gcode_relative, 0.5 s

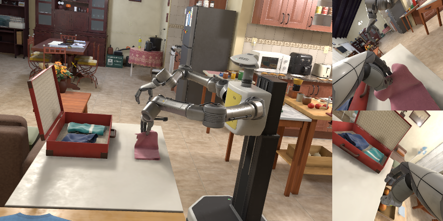R 630 -286 183, 7 -1 -100, 99 -9 7, 43, tips 14 21 134, 25 80 136, 7 80 136, -11 81 131. L 649 79 109, 0 -24 -97, 3 97 -24, 4, tips 17 -43 133, 24 -63 135, 6 -64 135, -11 -59 132. Base. Camera 942 1751 762, -22 -93 -29, -97 19 11

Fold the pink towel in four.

T1 G91 G1 X0.0 Y0.0 Z0.0 A0.0 B0.0 C0.0 S43.7
T2 G91 G1 X0.1 Y8.0 Z2.7 A-0.7 B0.3 C0.1 S0.0
T2 M100 (thumb) 0.1 -1.0 -0.3
T2 M100 (index) 0.0 1.0 0.0
T2 M100 (ring) 0.0 1.7 0.0
